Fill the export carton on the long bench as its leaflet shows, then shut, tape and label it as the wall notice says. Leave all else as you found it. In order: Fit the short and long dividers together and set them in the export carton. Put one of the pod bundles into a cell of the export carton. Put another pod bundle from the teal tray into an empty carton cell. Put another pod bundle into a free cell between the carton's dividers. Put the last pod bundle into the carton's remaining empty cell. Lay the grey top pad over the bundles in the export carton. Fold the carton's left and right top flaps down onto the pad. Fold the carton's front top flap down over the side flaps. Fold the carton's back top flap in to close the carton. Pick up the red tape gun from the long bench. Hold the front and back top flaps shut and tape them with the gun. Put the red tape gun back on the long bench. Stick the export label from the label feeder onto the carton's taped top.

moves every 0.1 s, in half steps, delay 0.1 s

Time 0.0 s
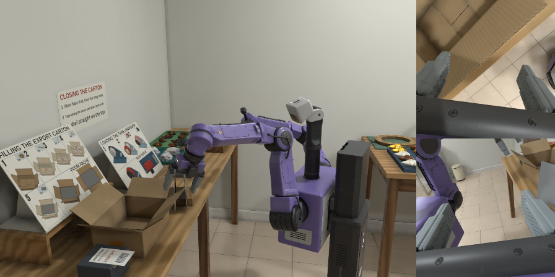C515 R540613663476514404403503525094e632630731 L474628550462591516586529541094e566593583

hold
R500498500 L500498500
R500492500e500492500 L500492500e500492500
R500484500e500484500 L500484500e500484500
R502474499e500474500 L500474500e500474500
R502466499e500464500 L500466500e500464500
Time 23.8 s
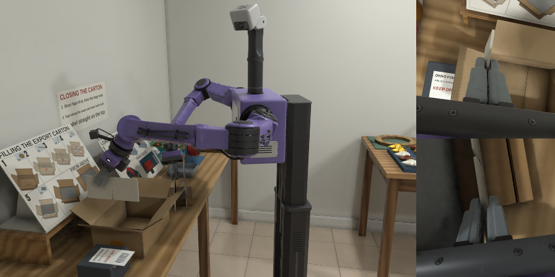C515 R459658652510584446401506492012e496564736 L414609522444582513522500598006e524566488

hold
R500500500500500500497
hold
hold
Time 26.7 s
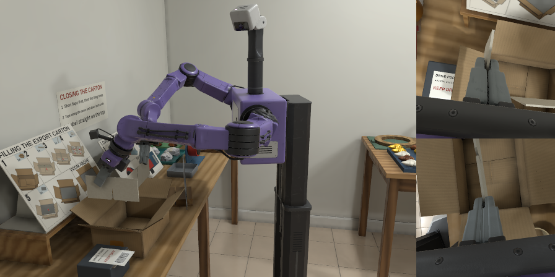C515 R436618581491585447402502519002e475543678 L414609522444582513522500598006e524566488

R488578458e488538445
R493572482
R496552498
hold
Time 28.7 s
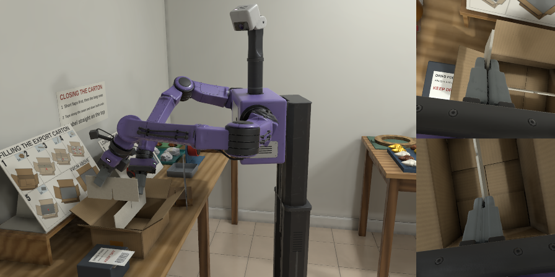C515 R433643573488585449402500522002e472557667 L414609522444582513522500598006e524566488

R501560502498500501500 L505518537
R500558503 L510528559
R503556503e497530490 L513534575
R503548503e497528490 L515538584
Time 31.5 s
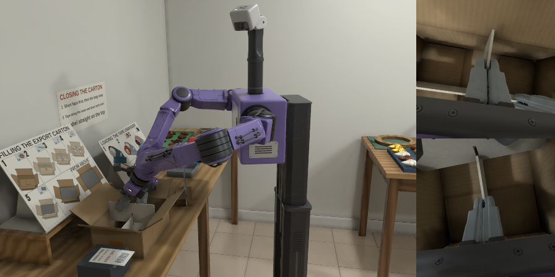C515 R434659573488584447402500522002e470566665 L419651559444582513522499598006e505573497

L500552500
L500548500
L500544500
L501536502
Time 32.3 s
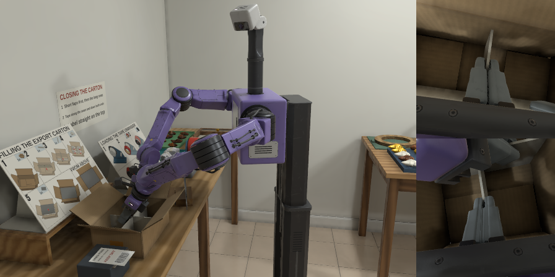C515 R434659573488584447402500522002e470566665 L419662559444582513522499598006e502578499

R500502500502500499521 L500502500500500500517
hold
hold
hold
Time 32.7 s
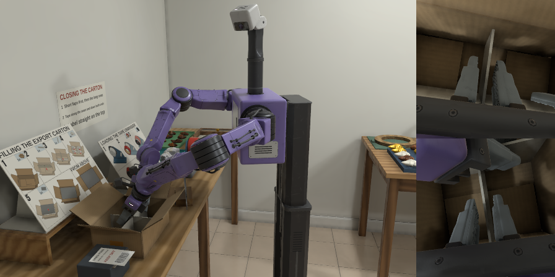C515 R434659573489585448402500522023e470566665 L419662559444582513522499598023e502578499

R501496502 L501494502
R500478503 L500474500
R501456504 L500452497
R501432507 L499428496
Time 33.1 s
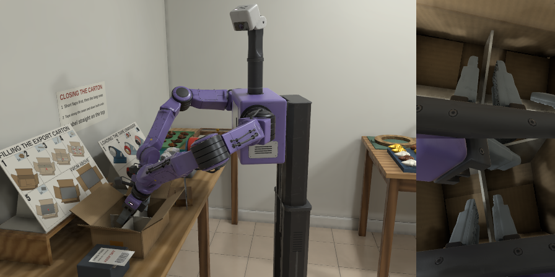C515 R433656574488585448402500522023e470564666 L419659559444582513522499598023e503577498

R503418513498500501500e508438525 L499414493500500500504
R506414529e509432539 L501406489e528470484
R510416549496502501496e513426559 L503404479499500498525e535472479
R516426581494504502500 L510402455
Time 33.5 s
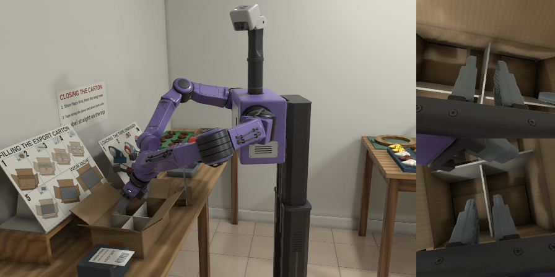C515 R434643577488584447403500522019e472554672 L419645557444582513522499598053e507572495

R519436607490506503497 L515398430497498497523
R524446628488506505500 L519394408499496496500
R527454639487506503497 L525392399499496496514
R529464643487506503500e550464644 L526392394498496494500
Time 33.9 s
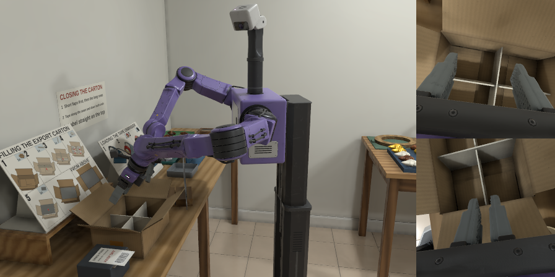C515 R437633596484580443403499526013e476543691 L422628544445583512520499598090e519568489

R528472646487506503497 L525396396498496494500
R528478646487506503500 L519410411
R528480646487506503500 L516430429499498496500
R528480646487506503500 L511456457
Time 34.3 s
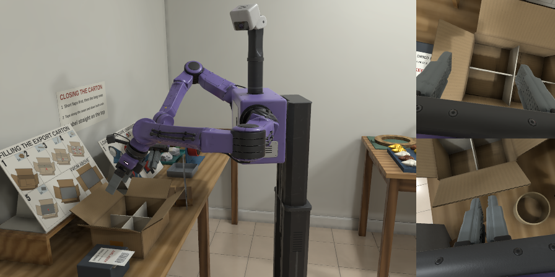C515 R442628622479575437405499530010e486541715 L426612528448584510519500598090e530568486

R527478647488506505497
R527476647488506505500e635572648
R528474646487506506500e653590633
R529472643487506503500
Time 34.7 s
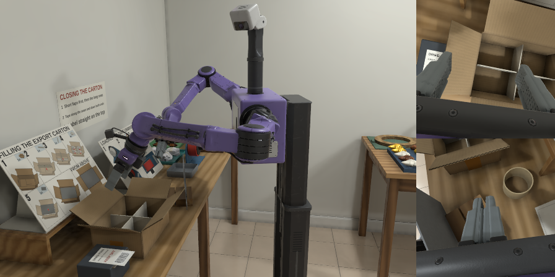C515 R446625643475570433406498533004e507552740 L426610527448585510519500598090e531568486

R529470637487506503497
R528470630487504503500e669694559
R526472627487504503500e657706522
R527474632487506503500e637678489
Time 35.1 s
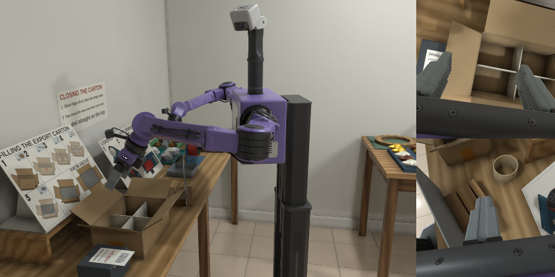C515 R450619664471564428407498536000e534579752 L426610527448585510519500598090e531568486

R525474638488506502500e619634474 L499502498
R527474639488506502500e599592469
R526472637488506502500
R523476621490506501500
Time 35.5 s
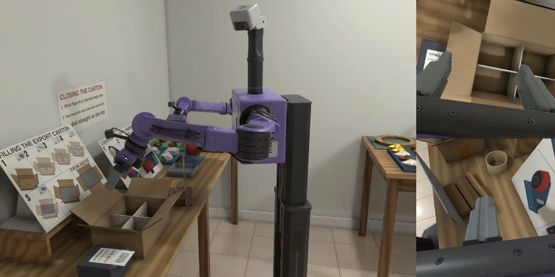C515 R454614688467557425408499540000e551598748 L426610526448585510519500598090e531568486

R519480601491504502500
R512486568
hold
hold
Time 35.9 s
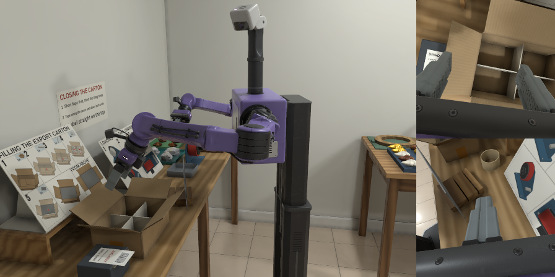C515 R456611699465554424409499541000e557601745 L426610527448585510519500598090e531568486

R501500504
hold
hold
B500500499
B500500495
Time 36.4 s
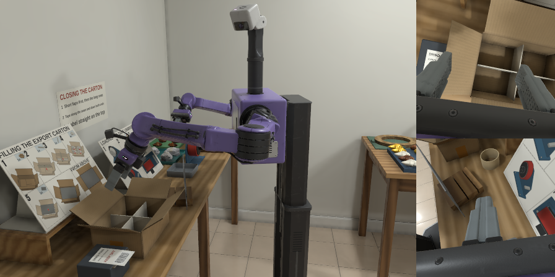C515 R456611699466555424409500541000e557601746 L426610527448585510519500598090e531568486

B500500489
B500500481
B500500473
R500500503 B500500465
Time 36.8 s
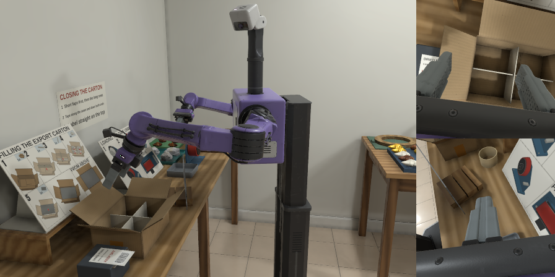C515 R460611704462555425411500545000e563601746 L422610533449585513523500597090e525568487

L500500503 B500500458
R501500502 B500500452
R501500502 B501500446
B501500440
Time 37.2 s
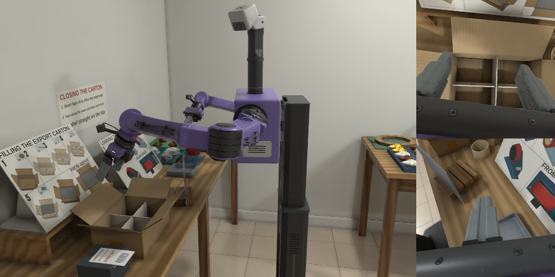C515 R472611716453555431417500556000e579601744 L412610552451585519536500593090e508568493

R501500502 L498498501 B501500433
R501500502499502498500 B500500428
L500498503 B500500425
R503500500 B500500421
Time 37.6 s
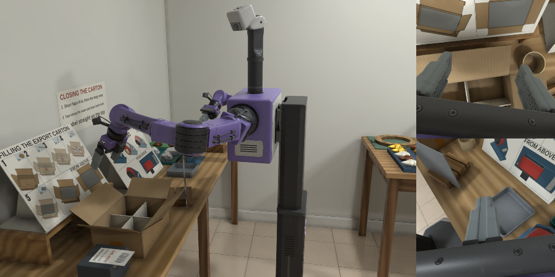C515 R494611732440555442431500572000e604601738 L401610583455585528554500584090e484568507

B501500418
B501500414
B501500412
L501500502 B501500410
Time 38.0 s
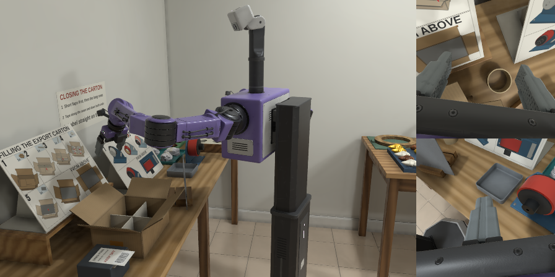C515 R523612745428555458450501587000e631601724 L397610622464585538572500569090e459568528

R503500500 B501500410
B501500410
B501500410
B501501411
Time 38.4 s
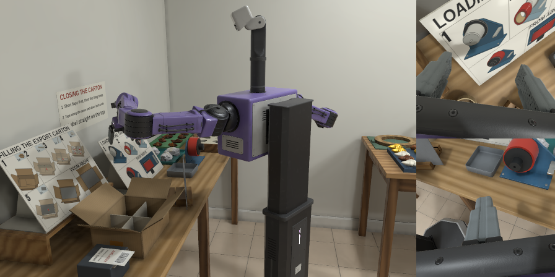C515 R556612751419555477473501596000e656601703 L404610664474585546587500549090e440568557

B500501412
B500501415
B501501419
B501501423
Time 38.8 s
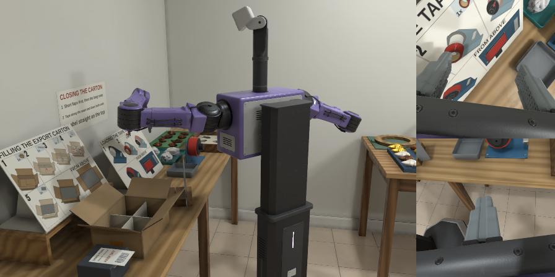C515 R588612748416555497497501600000e673601678 L419610700486585551596500526090e428568588

B501501426
B501501431
L499498498 B501501437
B501501442
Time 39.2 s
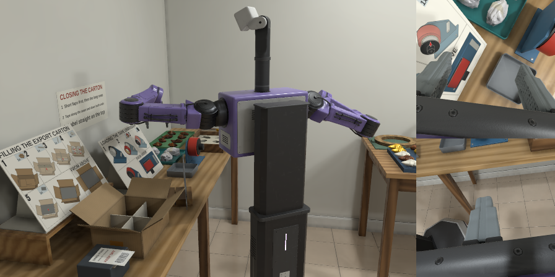C515 R613612740417555514517501599000e683601655 L438610726496585553600500507090e425568615

R497500500 B501501448
L497500497 B501501455
B500501462
B500501469
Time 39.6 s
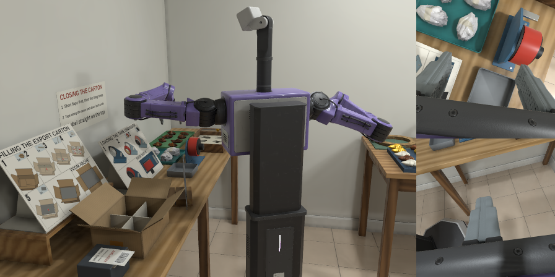C515 R628612732420555525530501595000e686601638 L453610742503585553600500494090e426568633

B501501477
R498498501 L499500498 B501501485
R497500503500498500500 L497500500 B501501491
hold
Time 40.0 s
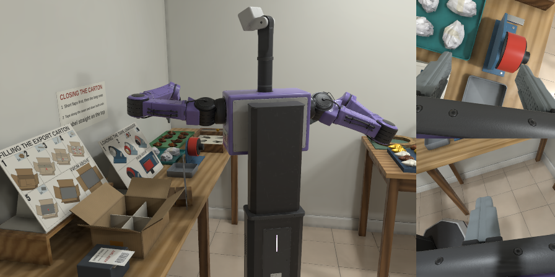C515 R634612729421555529535501594000e687601632 L459610747506585553599500489090e426568639

hold
L499500498
hold
hold
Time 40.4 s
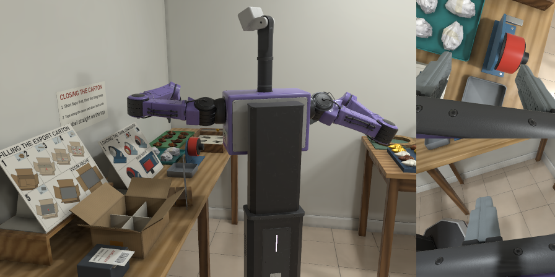C515 R634612729421555528534501594000e687601632 L459610747506585553599500488090e426568640

L498502501 B500500500
L488514510
L474532519
L456556534500498500500
L439576546
